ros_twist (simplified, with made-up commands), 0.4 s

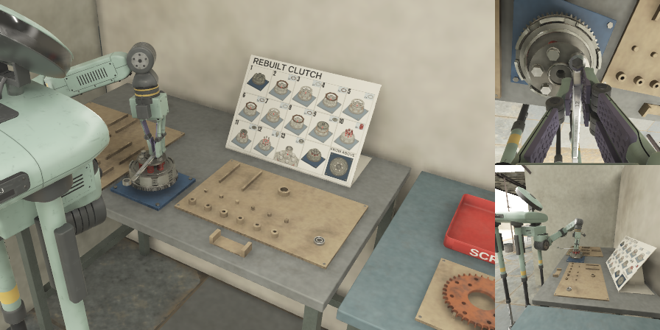R 551 78 122, -5 -17 -98, 40 -91 14, 10. Base. Camera -301 -855 856, 68 50 -53, 61 -79 3

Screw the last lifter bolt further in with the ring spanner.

twist: {linear: {x: 0.014, y: 0.044, z: -0.001}, angular: {x: 0.00, y: -0.02, z: -2.13}}
gripper: {position: 0.000}
cmd_vel: {linear: {x: 0.000, y: 0.000}, angular: {z: 0.000}}
